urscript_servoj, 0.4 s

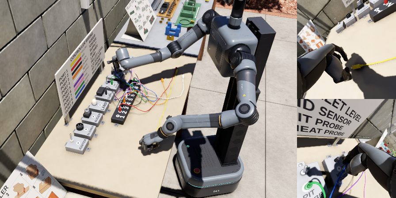R joints 42 9 -14 56 -21 -100 93, 664 -294 87, -3 -7 -100, 15 -99 6, 3, tips 17 35 123, 24 55 125, 6 55 125, -14 43 56. L joints 18 74 -48 103 38 -33 46, 570 361 33, 2 -1 -100, -99 11 -2, 10, tips 17 -28 108, 26 -65 109, 6 -44 74, -13 -40 66. Torso joints 744. Base. Camera 822 1434 1361, -16 -73 -66, -98 19 3
servoj([0.7350, 0.1489, -0.2361, 0.9692, -0.3687, -1.7473, 1.6306]) # right
rq_move(246) # right
set_thumb([0.017, 0.035, 0.123]) # right
set_index([0.024, 0.055, 0.125]) # right
set_middle([0.006, 0.055, 0.125]) # right
set_ring([-0.014, 0.043, 0.056]) # right
servoj([0.3170, 1.2836, -0.8355, 1.7906, 0.6604, -0.5835, 0.7990]) # left
rq_move(228) # left
set_thumb([0.017, -0.028, 0.108]) # left
set_index([0.026, -0.065, 0.109]) # left
set_middle([0.006, -0.044, 0.074]) # left
set_ring([-0.013, -0.040, 0.066]) # left
set_torso([0.744])
set_base([0.000, 0.000, 0.0000])

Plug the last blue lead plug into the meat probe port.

servoj([0.7191, 0.1472, -0.2325, 0.9800, -0.3694, -1.7263, 1.6448]) # right
rq_move(255) # right
set_thumb([0.018, 0.048, 0.119]) # right
set_index([0.023, 0.048, 0.123]) # right
set_middle([0.006, 0.048, 0.121]) # right
set_ring([-0.013, 0.043, 0.056]) # right
servoj([0.2919, 1.2293, -0.8420, 1.7686, 0.5921, -0.5870, 0.8231]) # left
set_middle([0.006, -0.044, 0.075]) # left
set_ring([-0.013, -0.041, 0.066]) # left
